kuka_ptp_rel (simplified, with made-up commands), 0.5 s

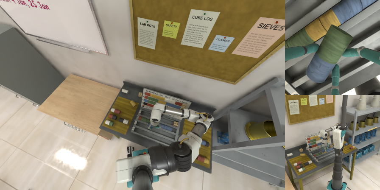R joints 47 56 -70 128 -119 92 71, 302 -173 110, -1 -2 -100, -100 6 1, 42, tips 0 -35 199, 17 17 197, -17 17 197. Torso joints 510. Base. Head -10 59. Camera 42 -22 1191, 50 -8 -86, -17 -99 0

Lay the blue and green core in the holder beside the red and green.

PTP_REL {A1 0.64, A2 -16.80, A3 0.38, A4 -8.13, A5 -4.95, A6 6.66, A7 24.34}
GRIP(27.2)
